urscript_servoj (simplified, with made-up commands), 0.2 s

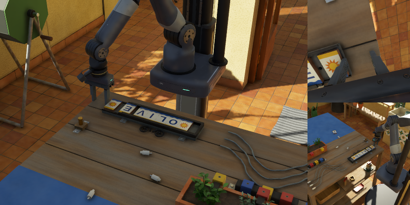R joints 24 39 94 0 46 -23, 457 -177 28, 1 0 -100, -2 -100 0, 51. Torso joints 444. Base. Camera 1648 624 962, -75 -35 -56, -43 90 0
servoj([0.4209, 0.6759, 1.6419, 0.0052, 0.8098, -0.3999])
rq_move(136)
set_torso([0.444])
set_base([0.000, 0.000, 0.0000])

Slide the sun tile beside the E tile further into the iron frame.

servoj([0.3672, 0.6595, 1.6738, 0.0049, 0.7948, -0.3463])
set_base([0.000, 0.000, -0.0002])
